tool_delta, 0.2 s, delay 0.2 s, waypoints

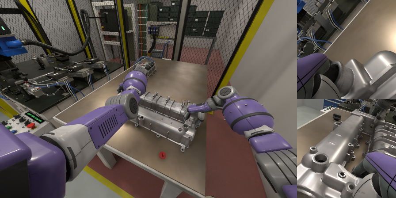R 226 450 341, -14 95 -26, -87 1 49, 32, tips 15 19 124, 19 67 125, 4 67 125, -12 67 121. L -156 438 582, -10 98 -18, 87 0 -50, 57, tips 16 -13 124, 21 -85 125, 4 -86 126, -12 -86 121. Base. Head 26 39. Camera 1405, 0 63 78, 100 0 0

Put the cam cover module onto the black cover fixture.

R498513499499500501485t505547480i501476491m500487495r500493499 L500516501500500500485t504454484i499531494m500517497r500507500 B500500500 E499500
